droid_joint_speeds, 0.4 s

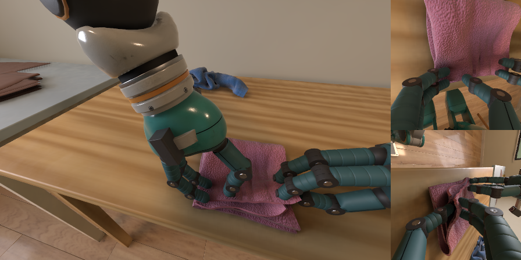R joints 62 75 -85 125 118 -17 -66, 316 -83 45, 2 82 -58, -1 58 82, 6, tips 0 -12 145, 12 10 147, -12 11 147. L joints 100 49 -108 130 -116 38 20, 298 18 36, -1 -40 -92, 0 -92 40, 20, tips 0 19 145, 12 -18 147, -12 -18 147. Torso joints 469. Base. Head 14 39. Camera 190 21 230, 75 19 -63, 25 -97 0

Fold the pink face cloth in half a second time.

[-0.03, 0.00, 0.02, -0.01, 0.02, -0.01, -0.04, 1.00, 0.000, 0.013, 0.001, 0.000, -0.015, -0.001, 0.000, -0.012, 0.001, 0.00, 0.00, 0.00, 0.00, 0.00, 0.00, 0.00, 0.82, 0.000, 0.000, 0.000, 0.000, 0.004, 0.000, 0.000, 0.000, 0.000, 0.000, 0.000, 0.000, 0.000, 0.00, 0.00]
